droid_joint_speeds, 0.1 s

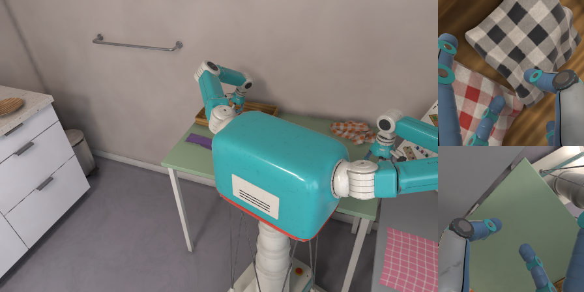R joints 78 76 -63 136 101 -89 -29, 320 -251 187, 0 0 -100, -28 96 0, 32, tips 0 -23 123, 96 0 108, 0 22 123, -96 0 108. L joints 89 75 -116 79 90 -68 -50, 470 586 70, -7 39 -92, -31 87 39, 33, tips 0 28 123, 75 0 122, 0 -18 123, -76 0 122. Torso joints 422. Base. Camera -735 -468 1095, 55 55 -62, 65 -75 -9

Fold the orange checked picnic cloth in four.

[-0.01, 0.00, 0.00, 0.00, -0.01, 0.00, 0.00, 0.75, 0.000, 0.000, 0.000, 0.000, 0.000, 0.000, 0.000, 0.000, 0.000, 0.000, 0.000, 0.000, 0.30, 0.04, -0.13, 0.13, 0.09, -0.14, 0.03, 0.74, 0.000, 0.000, 0.000, 0.000, 0.000, 0.000, 0.000, 0.000, 0.000, 0.000, 0.000, 0.000, 0.003, 0.000, 0.000, 0.00]
